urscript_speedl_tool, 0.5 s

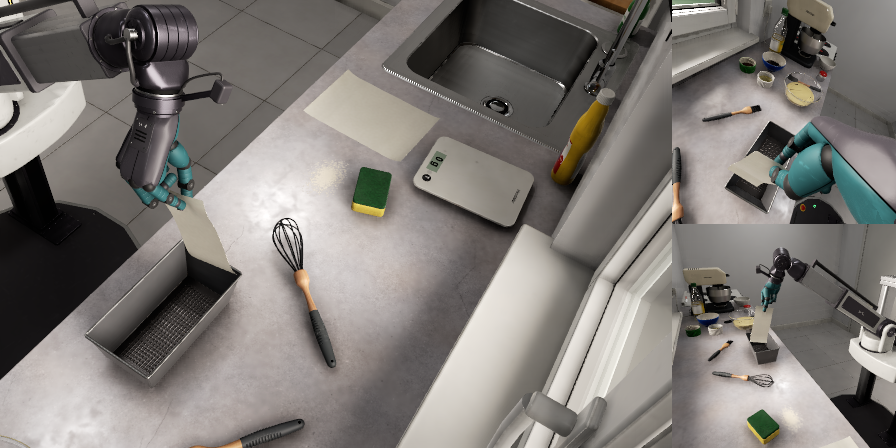R -138 730 609, 31 95 10, -51 25 -82, 0, tips 20 40 122, 21 54 121, 7 36 87, -8 31 79, -18 32 70. Camera 1000, 9 78 62, 99 -11 0

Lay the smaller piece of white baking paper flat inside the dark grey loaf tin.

speedl(in_tool([-0.021, 0.011, 0.056, 0.00, -0.20, 0.00]), a=5)
rq_move(255)
set_thumb([0.000, 0.000, 0.000])
set_index([0.000, 0.000, 0.000])
set_middle([0.000, 0.000, 0.000])
set_ring([0.000, 0.000, 0.000])
set_little([0.000, 0.000, 0.000])
